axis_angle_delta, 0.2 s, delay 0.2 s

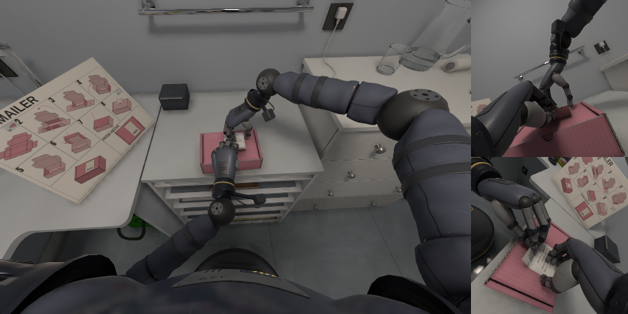R 550 14 864, 2 -13 -99, -13 98 -13, 28, tips 15 25 124, 21 67 124, 4 69 125, -12 70 122, -28 72 109. L 485 27 877, 84 -13 -52, -54 -18 -82, 0, tips 15 -40 124, 22 -52 125, 4 -53 125, -12 -54 121, -28 -50 109. Base. Camera 121 4 1351, 57 3 -82, 6 -100 0

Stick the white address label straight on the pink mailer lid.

right position: 0.1 -0.2 -0.7; rotation: -1.00 -0.09 0.04 0.8; gripper: 3.2; thumb: 0.0 0.0 0.0; index: 0.0 0.6 0.2; middle: 0.0 0.1 0.0; little: 0.0 0.0 0.0
left position: 0.0 0.0 0.2; rotation: -0.22 -0.94 -0.25 0.2; gripper: 0.9; thumb: 0.0 0.7 -0.1; index: 0.0 -0.8 0.0; middle: 0.0 -0.7 0.0; ring: 0.0 -0.7 0.0; little: 0.0 -1.0 0.0
base: 0.0 0.0 0.0
